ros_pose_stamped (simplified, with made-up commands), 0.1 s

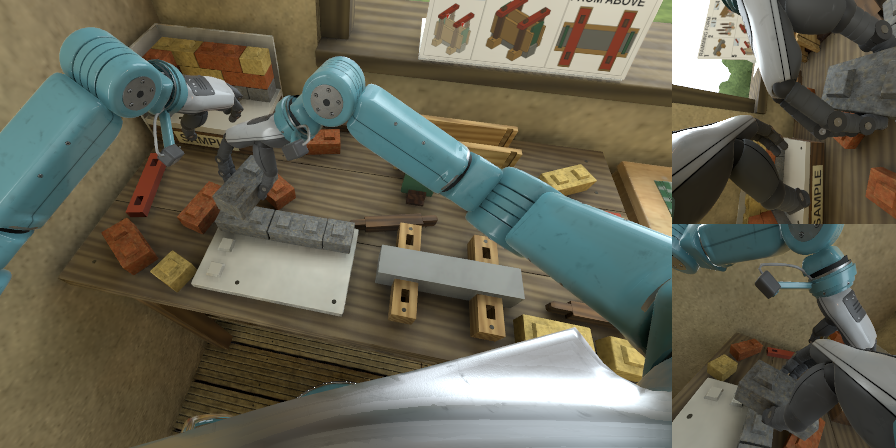R 488 56 154, -18 33 -93, 65 75 14, 46, tips 14 15 124, 21 76 125, 4 76 125. L 616 98 182, 44 26 -86, -51 86 0, 64, tips 15 -7 124, 21 -86 125, 4 -87 125. Base. Camera 130 -16 547, 52 -12 -84, -23 -97 0
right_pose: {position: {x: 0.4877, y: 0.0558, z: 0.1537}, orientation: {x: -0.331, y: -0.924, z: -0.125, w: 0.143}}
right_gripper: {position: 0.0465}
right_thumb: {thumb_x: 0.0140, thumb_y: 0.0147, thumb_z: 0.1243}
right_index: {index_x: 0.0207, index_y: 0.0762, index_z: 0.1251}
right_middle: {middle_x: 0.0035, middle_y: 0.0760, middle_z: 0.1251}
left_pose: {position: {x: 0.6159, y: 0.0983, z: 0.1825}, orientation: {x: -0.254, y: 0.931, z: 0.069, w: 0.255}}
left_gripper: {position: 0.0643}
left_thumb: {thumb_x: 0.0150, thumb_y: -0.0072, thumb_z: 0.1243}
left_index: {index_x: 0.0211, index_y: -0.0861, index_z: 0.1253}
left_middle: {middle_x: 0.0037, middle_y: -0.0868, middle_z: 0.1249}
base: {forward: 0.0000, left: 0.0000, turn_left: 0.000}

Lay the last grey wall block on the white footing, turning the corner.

right_pose: {position: {x: 0.4627, y: 0.1003, z: 0.1338}, orientation: {x: -0.265, y: -0.945, z: -0.119, w: 0.152}}
right_gripper: {position: 0.0317}
right_thumb: {thumb_x: 0.0172, thumb_y: 0.0526, thumb_z: 0.1134}
right_index: {index_x: 0.0202, index_y: 0.0530, index_z: 0.1192}
right_middle: {middle_x: 0.0042, middle_y: 0.0615, middle_z: 0.1210}
left_pose: {position: {x: 0.6156, y: 0.0983, z: 0.1827}, orientation: {x: -0.254, y: 0.931, z: 0.069, w: 0.255}}
left_gripper: {position: 0.0638}
left_thumb: {thumb_x: 0.0152, thumb_y: -0.0075, thumb_z: 0.1243}
left_index: {index_x: 0.0214, index_y: -0.0862, index_z: 0.1253}
left_middle: {middle_x: 0.0037, middle_y: -0.0866, middle_z: 0.1249}
